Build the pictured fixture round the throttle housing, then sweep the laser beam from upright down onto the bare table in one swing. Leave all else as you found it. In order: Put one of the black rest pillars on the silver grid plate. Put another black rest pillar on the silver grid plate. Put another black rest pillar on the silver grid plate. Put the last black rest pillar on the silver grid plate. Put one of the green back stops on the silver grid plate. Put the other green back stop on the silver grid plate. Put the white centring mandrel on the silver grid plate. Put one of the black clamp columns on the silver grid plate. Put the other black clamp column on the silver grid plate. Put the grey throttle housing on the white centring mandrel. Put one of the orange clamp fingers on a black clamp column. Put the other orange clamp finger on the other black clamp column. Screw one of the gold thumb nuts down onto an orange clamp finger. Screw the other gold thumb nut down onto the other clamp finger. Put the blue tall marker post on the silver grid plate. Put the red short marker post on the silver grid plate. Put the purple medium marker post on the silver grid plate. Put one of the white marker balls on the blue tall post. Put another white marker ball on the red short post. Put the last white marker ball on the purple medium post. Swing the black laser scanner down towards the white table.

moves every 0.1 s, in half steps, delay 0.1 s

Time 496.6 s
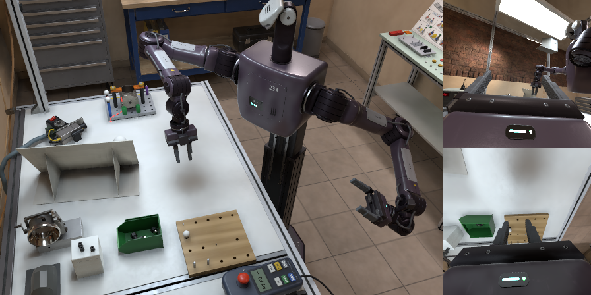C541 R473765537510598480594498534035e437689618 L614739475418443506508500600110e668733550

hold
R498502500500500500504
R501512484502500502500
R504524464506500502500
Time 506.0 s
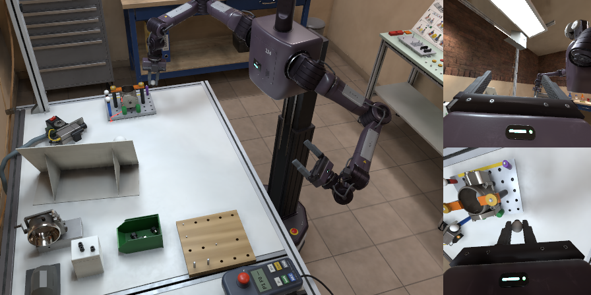C541 R419777697486599491596516522023e486696749 L576739526427443538546500589110e655733572

R458538598509490489500
R467558580513492483500
R476560561513494483500
R488546537509496489500
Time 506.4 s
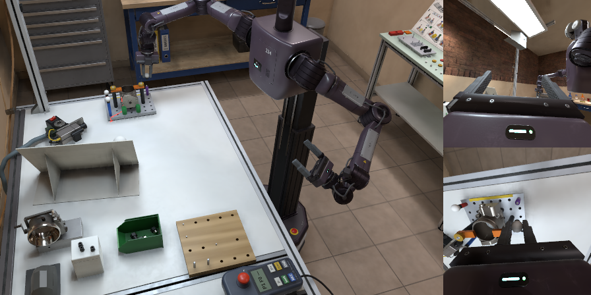C541 R410786716495600497596506529023e479695741 L576739526427443538546500589110e655733572

R495530520504498494500
R501522510
R504520502
R504512500
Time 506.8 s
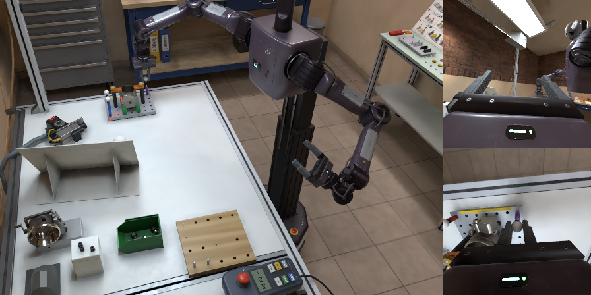C541 R408793720500600500595500530023e476697738 L576739526427443538546500589110e656733572

hold
hold
hold
hold
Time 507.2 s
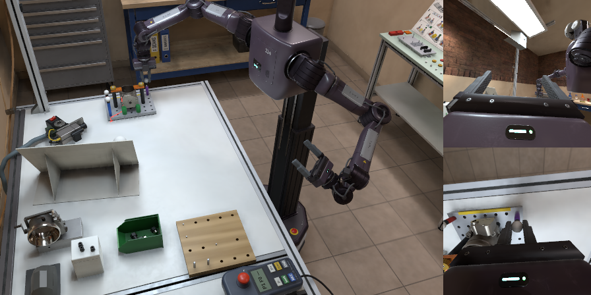C541 R409794720499600500595501530023e476697737 L576739526427443538546500589110e655733572

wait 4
R502498498
hold
hold
hold
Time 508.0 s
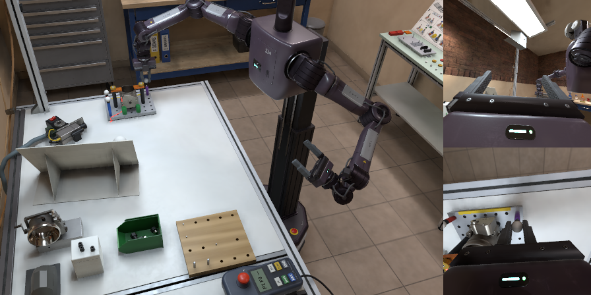C541 R409794720499600500595501530023e476697737 L576739526427443538546500589110e655733572

R502500500
R502502502
R502504502
R502506500
R502508500e496510496
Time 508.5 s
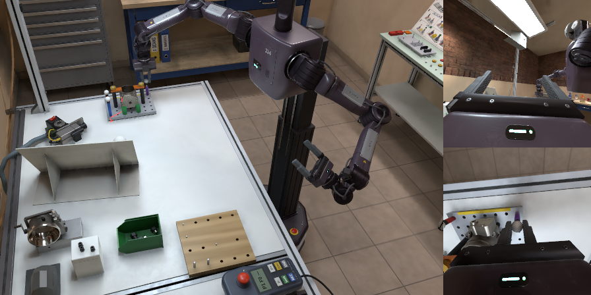C541 R409795720499600500595501530023e475697737 L576739526427443538546500589110e655733572

R504508500e498514496
R504510502e498510496
R502508502500500500500e496508494
R502508500e496508498
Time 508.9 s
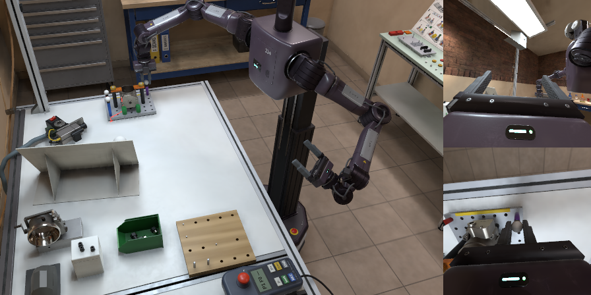C541 R409798720500600500595500530023e475699737 L576739526427443538546500589110e655733572

R502508500
R502512502
R502516502
R502518502
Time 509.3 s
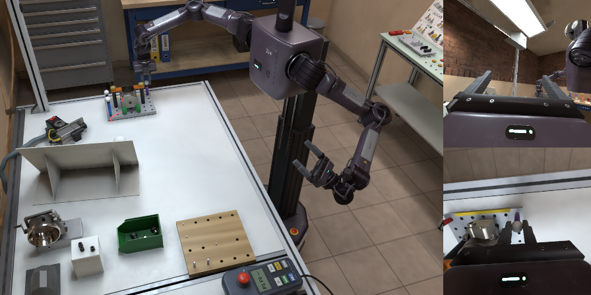C541 R409798720499600500595501530023e475700737 L577739525427443538546500589110e655733572

R502518502
hold
R500502504
hold
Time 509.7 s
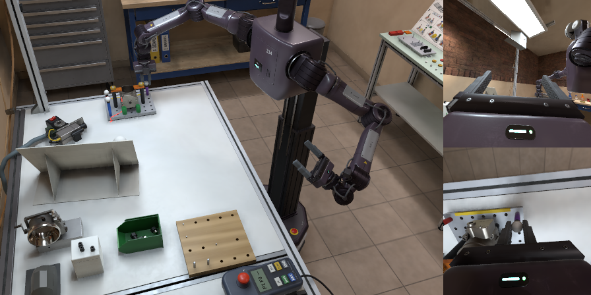C541 R409798720499600500595501530023e475700736 L576739525427443538546500589110e655733572

hold
hold
hold
hold
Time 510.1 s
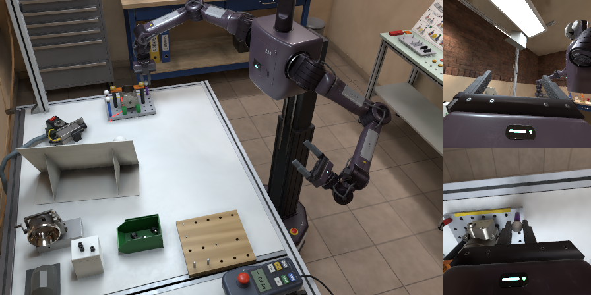C541 R408798720500600500595500530023e475700736 L576739525427443538546500589110e655733572

R502500502
hold
hold
hold
R502498500
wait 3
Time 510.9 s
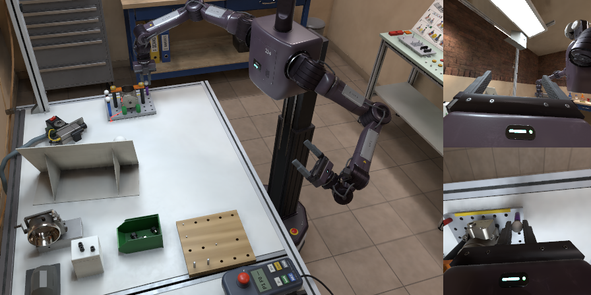C541 R408798720500600500595500530023e475700737 L576739526427443538546500589110e655733572

R502498500500500500512
hold
hold
hold
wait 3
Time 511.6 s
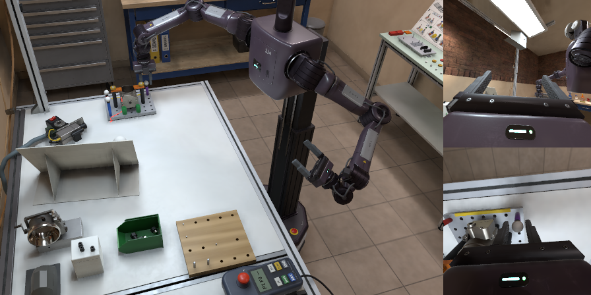C541 R408798720500600500595500530035e475700737 L576739526427443538546500589110e655733572

hold
R504482502
R504464500
R497446488498506504500
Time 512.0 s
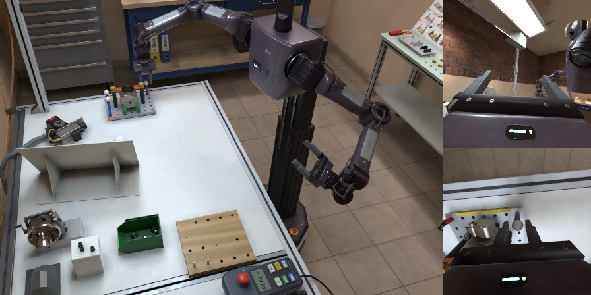C541 R408794720500600500595500530035e476699738 L576739526427443538546500589110e655733572

R488434467495512510500
R476430436491522517500
R465436412489532521500
R462450399489536517500
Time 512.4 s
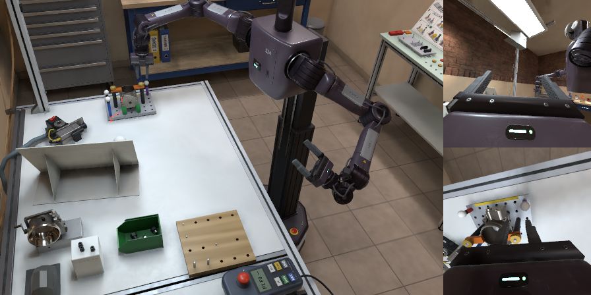C541 R403780707488599495598513514035e477697740 L576739526427443538546500589110e655733572

R464468400491536509500
R473484422494528504500
R481492449494518502500e480492469
R493496478496508502500e491494485
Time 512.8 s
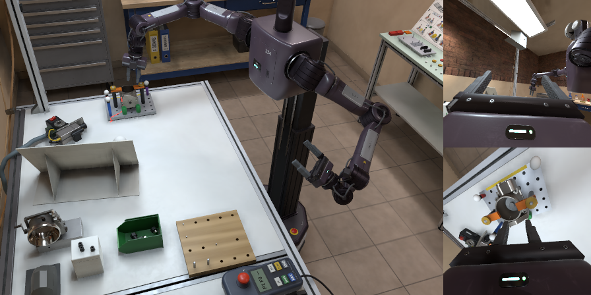C541 R397776690482598493598517492035e472695732 L576739525427443538546500589110e655733572

R500496496e496498494
Re498496496
R502498502500500500500
hold
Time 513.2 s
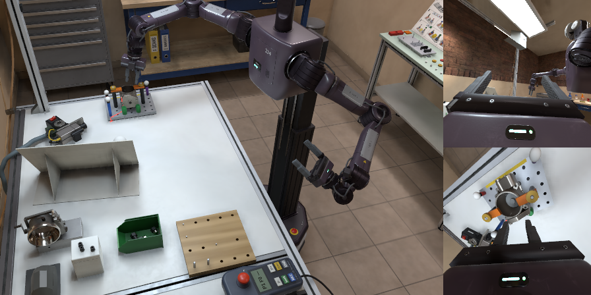C541 R397775689481598493598518491035e472694731 L576739526427443538546500589110e656733572

R502500500
B499497502
B497492504
B494486507
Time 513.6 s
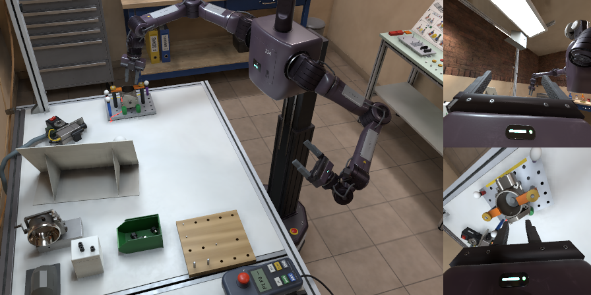C541 R396776688482598493598518492035e471694731 L576739526427443538546500589110e656733573

B491480510
B489474513
B487468516
R500500504 B485463519
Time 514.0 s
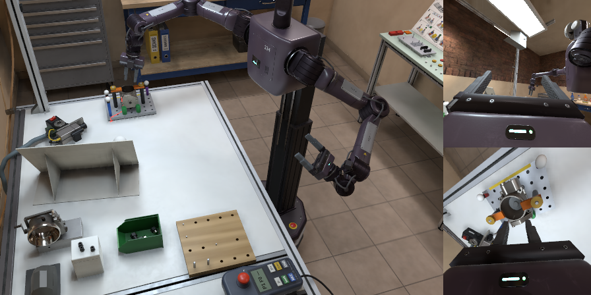C541 R394775694482598492598518495035e467694740 L580739539425443535542500591110e657733589

B483459521
B481455523
B480450526
B479446528
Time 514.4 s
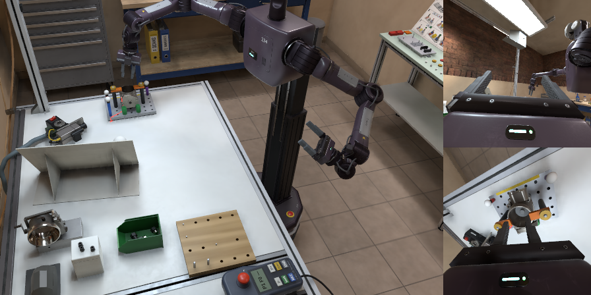C541 R388775702482598491598518503035e458694753 L585739560423443529536500593110e659733616

B477443529
B476440530
B475438532
B475435533
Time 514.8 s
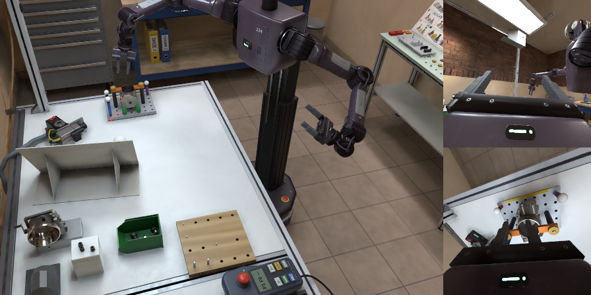C541 R380775712483598489598518512035e444694769 L589739589421443522527500596110e657733652

B474434534
B474433534
B473433534
B473433534
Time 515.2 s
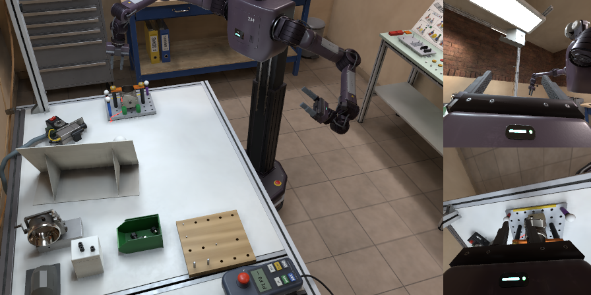C541 R371776721484598488596518520035e432694781 L591739618419443515518500598110e653733681

B474434534
B474435533
B475436532
B476439531
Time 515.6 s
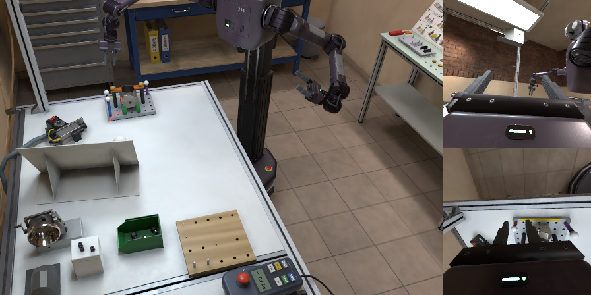C541 R358776731486598486593518531035e410694800 L589739654418443505506500600110e642733729

B477442530
B478445529
B479448527
B480452524
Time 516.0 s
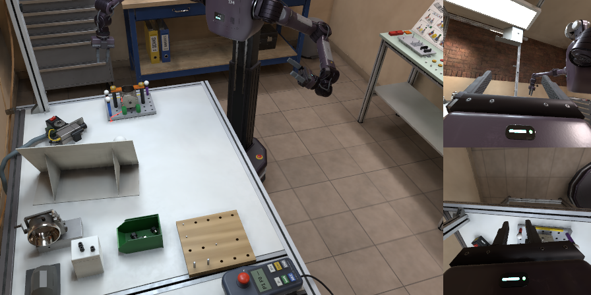C541 R348776738487598485590518540035e394694811 L584739681418443498497500600110e631733761

B482457522
B485461520
B487466517
B488472514
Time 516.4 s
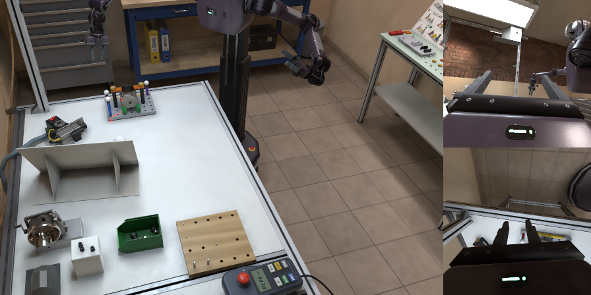C541 R341776742488598484588518545035e384694816 L580739699418443493492500600110e624733778

B490478512
B493483509
B495489506
hold
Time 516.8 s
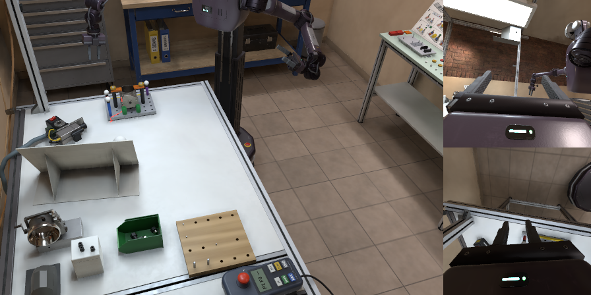C541 R337776744489598484586518548035e376694820 L577739709418443490488500599110e617733792

B501496504
B505490510
B510480521
B515471530
